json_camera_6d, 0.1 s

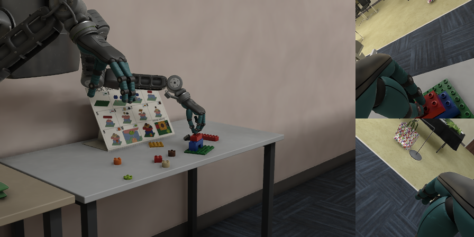R -152 -55 1115, 0 98 20, 86 10 -51, 96, tips 15 -12 123, 21 106 124, 4 106 125, -13 107 122. L 76 51 2127, 0 98 20, -93 -8 37, 0, tips 15 -41 125, 24 -52 126, 6 -52 125, -10 -40 66. Base. Camera 1308, 0 -98 -20
{"right": {"position": [-0.152, -0.055, 1.115], "rotation": [0.517, -0.173, 0.838, 0.856, 0.103, -0.507], "gripper": 0.096, "thumb": [0.015, -0.012, 0.123], "index": [0.021, 0.106, 0.124], "middle": [0.004, 0.106, 0.125], "ring": [-0.013, 0.107, 0.122]}, "left": {"position": [0.076, 0.051, 2.127], "rotation": [-0.380, 0.186, -0.906, -0.925, -0.076, 0.372], "gripper": 0.000, "thumb": [0.015, -0.041, 0.125], "index": [0.024, -0.052, 0.126], "middle": [0.006, -0.052, 0.125], "ring": [-0.010, -0.040, 0.066]}, "base": [0.000, 0.000, 0.000]}

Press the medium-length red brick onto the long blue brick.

{"right": {"position": [-0.152, -0.055, 1.115], "rotation": [0.517, -0.173, 0.838, 0.856, 0.103, -0.507], "gripper": 0.096, "thumb": [0.015, -0.012, 0.123], "index": [0.021, 0.106, 0.124], "middle": [0.004, 0.106, 0.125], "ring": [-0.013, 0.107, 0.122]}, "left": {"position": [0.076, 0.054, 2.128], "rotation": [-0.380, 0.186, -0.906, -0.925, -0.076, 0.372], "gripper": 0.000, "thumb": [0.018, -0.068, 0.112], "index": [0.020, -0.038, 0.120], "middle": [0.005, -0.039, 0.118], "ring": [-0.010, -0.040, 0.063]}, "base": [0.000, 0.000, 0.000]}
